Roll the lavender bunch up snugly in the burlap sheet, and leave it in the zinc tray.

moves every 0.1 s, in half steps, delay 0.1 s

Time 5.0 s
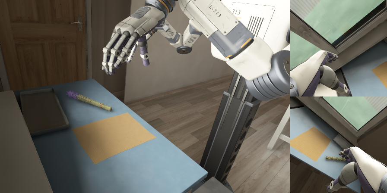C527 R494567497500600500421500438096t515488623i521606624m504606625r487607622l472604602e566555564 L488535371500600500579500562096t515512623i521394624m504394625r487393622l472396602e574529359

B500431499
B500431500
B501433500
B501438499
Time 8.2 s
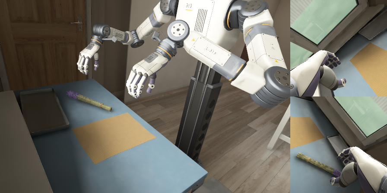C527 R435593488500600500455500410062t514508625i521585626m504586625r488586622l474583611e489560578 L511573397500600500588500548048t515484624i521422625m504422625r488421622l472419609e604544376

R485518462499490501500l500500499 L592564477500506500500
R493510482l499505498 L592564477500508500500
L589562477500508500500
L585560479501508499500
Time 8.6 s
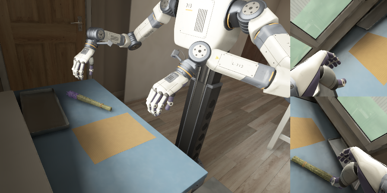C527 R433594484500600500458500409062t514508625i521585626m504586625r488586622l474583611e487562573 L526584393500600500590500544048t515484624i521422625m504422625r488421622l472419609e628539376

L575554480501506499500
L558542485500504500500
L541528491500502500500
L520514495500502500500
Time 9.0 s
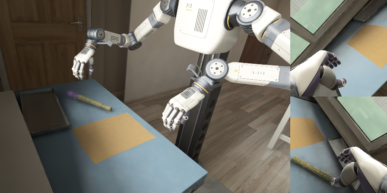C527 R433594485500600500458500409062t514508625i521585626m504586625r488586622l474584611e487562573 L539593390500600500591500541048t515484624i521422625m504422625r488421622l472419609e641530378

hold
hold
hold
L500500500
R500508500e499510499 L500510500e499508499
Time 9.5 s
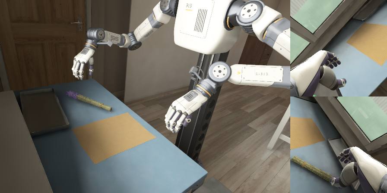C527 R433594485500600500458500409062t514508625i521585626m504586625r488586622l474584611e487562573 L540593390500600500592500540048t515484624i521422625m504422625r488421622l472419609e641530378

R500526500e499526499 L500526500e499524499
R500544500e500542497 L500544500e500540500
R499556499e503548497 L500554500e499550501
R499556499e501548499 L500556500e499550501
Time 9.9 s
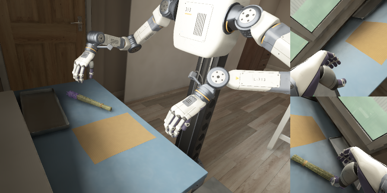C527 R433602485500600500458500409062t514508625i521585626m504586625r488586622l474584611e488569573 L540601390500600500592500540048t515484624i521422625m504422625r488421622l472419609e641536378

R500552500e501548499 L500552500e500550500
R501544501e500546500 L500544500e500546500
R501538501e499544501 L500538500e500542500
R500528500e494538500 L500528500e500536497
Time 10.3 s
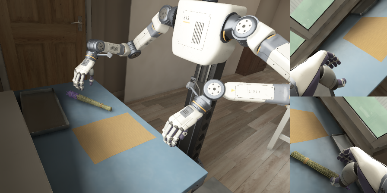C527 R433611485500600500458500409062t514508625i521585626m504586625r488586622l474584611e488578573 L540610390500600500592500540048t515484624i521422625m504422625r488421622l472419609e641546378

hold
hold
hold
hold
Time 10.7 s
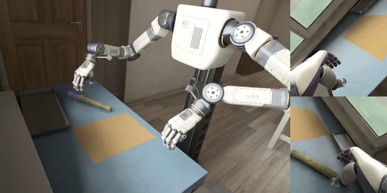C527 R433613485500600500458500409062t514508625i521585626m504586625r488586622l474584611e487581573 L540612390500600500592500540048t515484624i521422625m504422625r488421622l472419609e641548378

hold
R500516500t501501500i500499500m500498500r500498500l499505499
R503532500t501504500i500496500m500495500r500495500l499502499
R504556501m500495500r500495500l499501499
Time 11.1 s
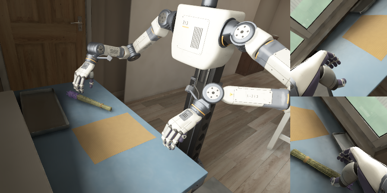C527 R433615484500600500458500409059t515509625i521583626m504584625r488584622l473586610e488581573 L540612390500600500592500540048t515484624i521422625m504422625r488421622l472419609e641548378

R504568501t500504500i500496500m500496500r500496500l499500499
R501570501t500501500i500500499m500499500l499499498
R500562500t500505499i500498499m500498499r500495500l499495498
R500546500t500503500i500495500m500495500l500503498
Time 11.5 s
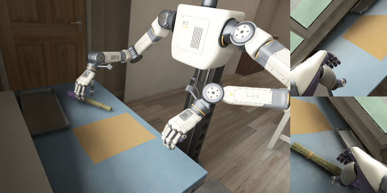C527 R434628485500600500458500409052t515513625i521580625m504580625r488579622l473580610e492584572 L540612390500600500592500540048t515484624i521422625m504422625r488421622l472419609e641548378

R500528500t500511500i500488500m500488500r500489500l500494499
Rt500511500i500488500m500489500r500495500l500489500
Rt500503500i500499500m500500499r500496500l500491500
Rt500506499i500499500m500501500r500496500l500494500
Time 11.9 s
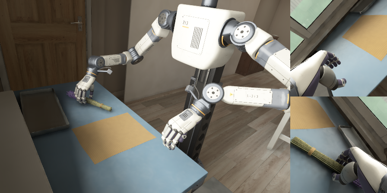C527 R434632485500600500458500409033t515522625i521570625m504570625r488571622l472572609e493585572 L540612390500600500592500540048t515484624i521422625m504422625r488421622l472419609e641548378

Rt500511497i500496499m500499499
R500500500r500497499l500498500
Rt500511498i500493499m500496500r500496499l500498500
R500500500501500499500m500496500l500498500
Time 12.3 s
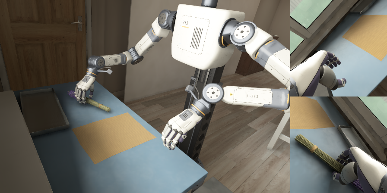C527 R434632485500600500458500409030t516525624i521570625m504570625r487569622l472569609e493585572 L540612390500600500592500540048t515484624i521422625m504422625r488421622l472419609e641548378

Rr500497499l500498500
Rt500512497i500493498l500498500
hold
R500494500
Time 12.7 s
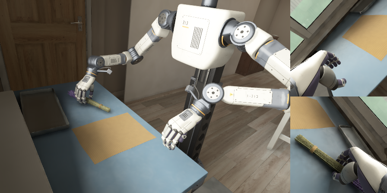C527 R434632485501600500458501409029t516525624i521569625m504569625r487569621l472567609e492585571 L540612390500600500592500540048t515484624i521422625m504422625r488421622l472419609e641548378

R500484500
R504472493
R514460483
R532454466
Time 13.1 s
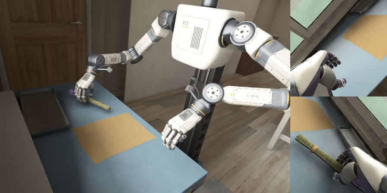C527 R435627483500600500458500409029t516525624i521569625m504569625r487568621l472567609e491585571 L540612390500600500592500540048t515484624i521422625m504422625r488421622l472419609e641548378

R550458448500502500500
R563470433500506500500t499511498m500497499
R570480423500512500500
R575488419500518500500e532544433
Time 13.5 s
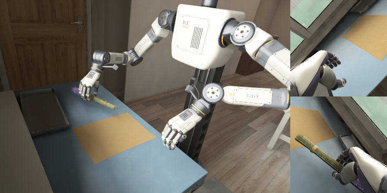C527 R446621471500600500454500411029t516525624i521569625m504569625r487568621l472566609e493589565 L540612390500600500592500540048t515484624i521422625m504422625r488421622l472419609e641548378

R578496419500522500500
R579498418500526500500
R576498418500526500500
R578500416500526500500
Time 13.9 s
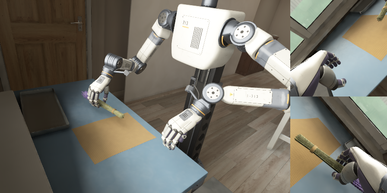C527 R461620455501600500440500420029t516525624i521569625m504568625r487568621l472566609e501597549 L540612390500600500592500540048t515484624i521422625m504422625r488421622l472419609e641548378

R576500418500526500500
R576502418500524500500e524510421
R573504420500522500500e490494435
R566512427501516501500e470484446
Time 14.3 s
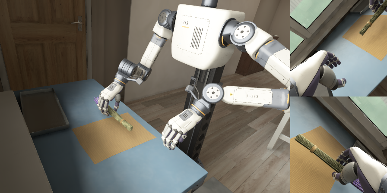C527 R478621437500600500427500432029t516525624i521569625m504568625r487568621l472566609e506600533 L540612390500600500592500540048t515484624i521422625m504422625r488421622l472419609e641548378

R560520436500510500500e471482450
R547520451e479486462
R534516464e495494472
R522510479t498512497r501499500l501499500e504500482
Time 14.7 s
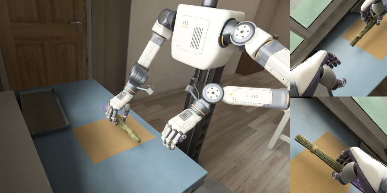C527 R486624428500600500425500434029t516525624i521569625m504568625r487568621l472566609e502597525 L540612390500600500592500540048t515484624i521422625m504422625r488421622l472419609e641548378

hold
hold
hold
R499508501
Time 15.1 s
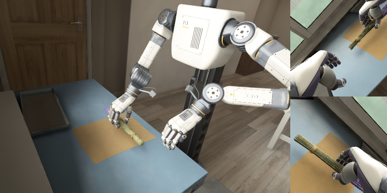C527 R487625427500600500425500434029t515525624i521569625m504569625r488569622l473567609e502597524 L540612390500600500592500540048t515484624i521422625m504422625r488421622l472419609e641548378

R499518501500502500500
R499530501
R501534501
R501530501
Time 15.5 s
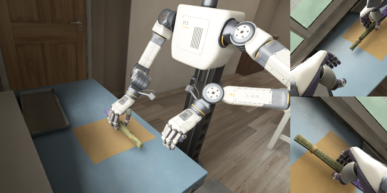C527 R487629427500600500424500435029t515525624i521569625m504569625r488569622l473567609e504598525 L540612390500600500592500540048t515484624i521422625m504422625r488421622l472419609e641548378

R501520501t499509498i500496499m500498499l500499500
R500508500t500503500i500499500m500499500r500499500l500499500
R500504500t500499500i500501500m500501500r500501500l500501500
Rt500497500i500503500m500503500r500504500l500504500
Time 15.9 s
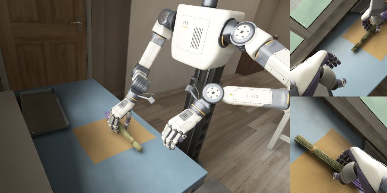C527 R487632427500600500424500435031t516523625i521570625m504569625r488569622l473567609e504598526 L540612390500600500592500540048t515484624i521422625m504422625r488421622l472419609e641548378

Rt500495500i500505500m500505500r500506500l500506500
Rt500491499i500509500m500508500r500509500l500513500
Rt500494500i500506500
hold
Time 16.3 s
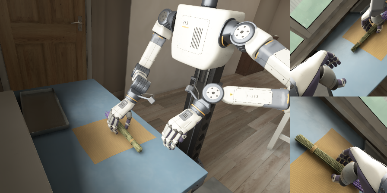C527 R487632427500600500424500435047t515516624i521578625m504577625r488578622l472579610e504598526 L540612390500600500592500540048t515484624i521422625m504422625r488421622l472419609e641548378

hold
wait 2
R500488500
R500474500 L497502503
R499456504 L488504514
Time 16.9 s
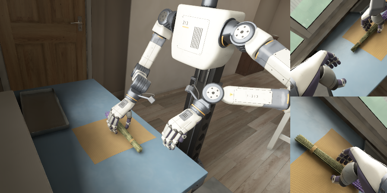C527 R487630427500600500424500435048t515515624i521578625m504578625r488579622l473581609e504598526 L539612390500600500592500540048t515484624i521422625m504422625r488421622l472419609e641548378

R500446514500496500500 L477510531
R498452541500490500500 L460516556
R496470568500486500500e472494566 L444524577
R496490593500482500500 L432528591
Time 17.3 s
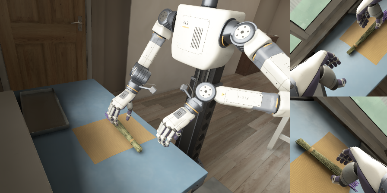C527 R487621434500600500428500431048t515515624i521578625m504578625r488579622l473581609e501597531 L533615399500600500592500540048t515484624i521422625m504422625r488421622l472419609e633560379

R497500603500478500500 L428530592
R501518602501480499500 L434534587
R503530589501486499500 L441542580e422572543
R506546561 L457554559
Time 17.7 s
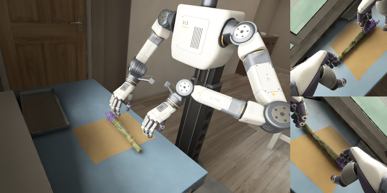C527 R487624454500600500437500422048t515515624i521578625m504578625r488579622l473581609e498595554 L520622417500600500592500540048t515484624i521422625m504422625r488421622l472419609e616578388

R505554534500498500500 L471560536
R504552513 L487556515
R501542504 L496544504
R500526500 L500528500
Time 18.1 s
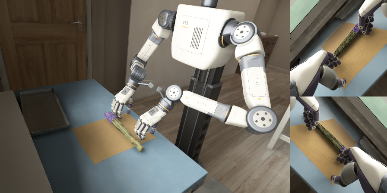C527 R488633458500600500438500422048t515514624i521578625m504578625r488579622l473581609e501594561 L516633422500600500592500540048t515484624i521422625m504422625r488421622l472419609e612583393

R500518500t500501500 L500516500
R499518501m500501501 L501514499
Ri500500501
Rt501502500 Lt502500500
Lm500500501
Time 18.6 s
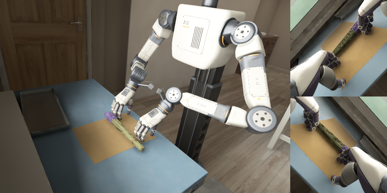C527 R488633458500600499438499422048t515514624i521578625m504577625r488579622l473581609e501594560 L516633422500600500592500540048t514485624i521422625m504422625r488421622l472419609e612584393

Ri500501500m500502501
Lt502500501m500499501
Li500499501
R499512501t501503501 L501510499t503500501
R499508501t501506500i500495500m500496500r500495500l500496500 L501506499t502495500i500505500m500505500r500505500l500506500
Lt501495500i500506500
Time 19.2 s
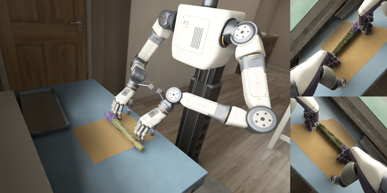C527 R488633458500600500438500422047t515515625i521577625m504578625r488578622l473580609e501595560 L516633422500600500592500540047t515484625i521422626m504423625r488422622l472421609e613584393

Rt500505500i500495500m500495500r500495500 Lm500505500r500505500l501506500
Rt500504500i500495500m500495500r500495500l500496500 L501506499t500495500i500506500m500505500r500505500l501506500
Rt500504500i500495500m500495500r500495500 Lt500495500i500506500m500505500r500505500l500506500
R499508501t500504500i500495500m500495500r500495500l500496500 Lt500495500i500507500m500505500r500505500l500505500
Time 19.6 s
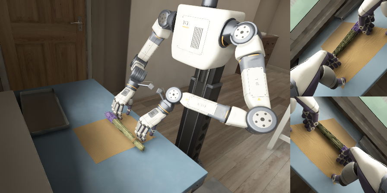C527 R488633458500600500438500422039t515519624i521573626m504572625r488572622l472575609e501595560 L516633422499600500592501540037t515480625i521428626m504429625r488429622l473428609e613584393

Rt500505500i500494500m500495500r500495500l500496500 Lt500495500i500507500m500505500r500505500l500505500
Rt500505500i500494500m500495500r500495500l500496500 Lt500494500i500508499m500505500r500505500l500505500
R499508501t500505500i500494500m500495500r500495500l500495500 Lt500494500i500508499m500505500r500505500l500505500
Rt500505500i499493500m500495500r500495500l500495500 Lt500494500i500508500m500505500r500505500l500505500
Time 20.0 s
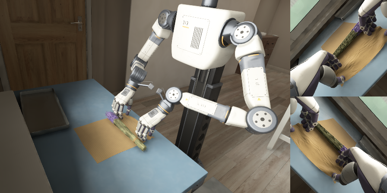C527 R488633458500600499438499422029t515523625i522568626m504566625r488565622l472570609e501594561 L515633422499600500592501540025t515475625i521435626m504435625r488435622l472435609e613584393

Rt500505500i499493499m500495500r500495500l500494500 Lt500494500i500505500m500505500r500505500l500505500
Rt500505500i500492499m500495500r500495500l500494500 Lt500493500i500506500m500505500r500505500l500505500
Rt500506500i500493499m500495500r500494500l500494500 Lt500493500i500507500m500505500r500505500l500505500
Rt500506500i500494500m500495500r500494500l500494500 Lt500493499i500507499m500505500r500505500l500505500
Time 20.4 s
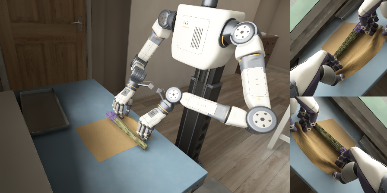C527 R488633458500600499438500422018t515527625i521561626m504559625r488559622l472563610e501594561 L515633422499600500592501540012t515469625i521442626m504442625r488441622l472441609e613584393

Rt500507500i500495500m500495500r500494500l500494500 Lt500492499i500508499m500505500r500505500l500505500
Rt500507500i500495500m500495500r500494500l500494500 Lt500494500i500507499m500505500r500505500l500505500
Rt500508500i500494500m500495500r500494500l500494500 Lt500495500i499507499m500505500r500506500l501505500
Rt500509499i500494500m500495500r500495499l501494500 Lt500494500m500506500r500506500l501504500
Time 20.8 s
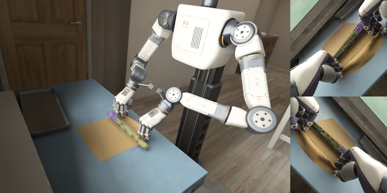C527 R488633458500600500438500422006t515532625i521554626m504553626r488551622l472555610e501594560 L515633422499600500592501540000t515462625i522448626m504447626r488448622l472448609e613584393

Rt500505499i500493499m500494500l501495499 Lt500496499i499504499m500502499
Rt501511497i499494498m500497499 Lt502484494i499510496m500504497
Rt502523492i498489496m501495497 Lt503472488i498517493m501507496
Rt504533485i498484493m501493495 Lt505465483i497521491m501509495
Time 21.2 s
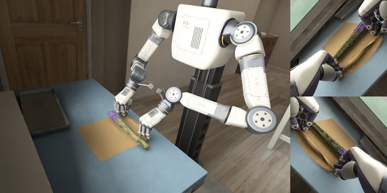C527 R488633458500600500438500422000t514536625i521550625m504549626r488547621l473549609e501595560 L516633422500600500592500540000t514461625i522448626m504449625r488453622l473451609e613584393

Rt505534484i498482492m501491495
Lm500510495
Ri498483492
R497502500t505534484 L499500496
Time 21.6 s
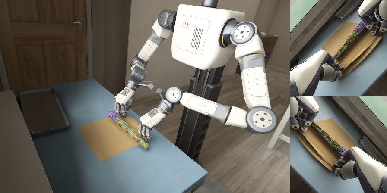C527 R488633458500600500438500422000t514538625i522549625m505550626r488547621l473549609e501594560 L516633422500600500592500540000t514460625i523450626m504449626r488453622l473451609e613584393

R496494499 L499492493
R492482497t505533484i498482492 L496480490
R490472496 L496472490
R492474497 L496472493
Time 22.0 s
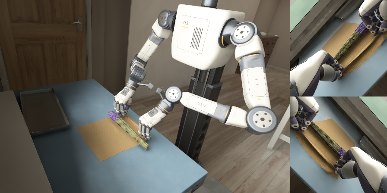C527 R487631458500600500438500422000t514539625i521550626m505550626r488547621l473549609e499594559 L515631421500600500592500540000t514459625i523450626m503450625r488453622l473451609e612583392

R493482498 L497482494
R494490500 L499490496
hold
L503500497
